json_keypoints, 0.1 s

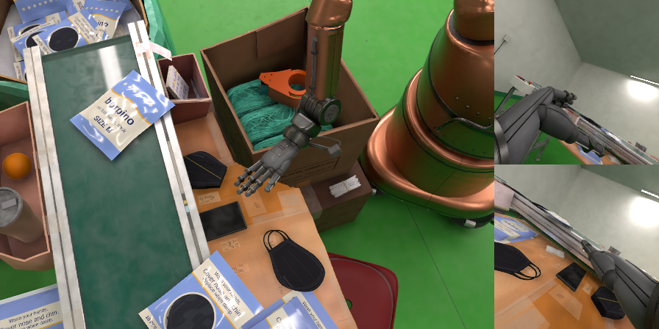R 525 -455 694, 53 3 -85, 69 -60 40, 22, tips 47 87 62, 22 118 85, 3 127 89, -15 121 82. L 526 121 855, 15 -99 5, -92 -16 -36, 81, tips 13 10 103, 18 -89 104, 3 -89 105, -11 -90 102. Camera 928 -362 1731, -39 -15 -91, -35 94 0
{"right": {"points": [461.4, -459.4, 796.1, 510.0, -442.7, 685.6, 539.1, -468.2, 702.7], "thumb": [47.0, 87.3, 62.4], "index": [22.1, 118.0, 84.7], "middle": [3.4, 126.5, 88.7], "ring": [-15.1, 121.3, 81.5]}, "left": {"points": [508.2, 239.1, 849.3, 480.2, 112.6, 837.2, 572.7, 128.6, 873.5], "thumb": [12.6, 10.3, 103.3], "index": [17.8, -89.0, 104.3], "middle": [3.3, -89.5, 105.3], "ring": [-10.6, -90.1, 102.1]}}

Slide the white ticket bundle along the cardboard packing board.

{"right": {"points": [516.2, -444.0, 778.2, 549.0, -443.6, 661.0, 580.1, -465.1, 676.8], "thumb": [47.0, 87.4, 62.3], "index": [22.4, 120.2, 81.7], "middle": [3.5, 126.2, 87.9], "ring": [-15.2, 121.3, 81.5]}, "left": {"points": [508.4, 239.1, 849.2, 480.3, 112.7, 837.1, 572.7, 128.7, 873.5]}}
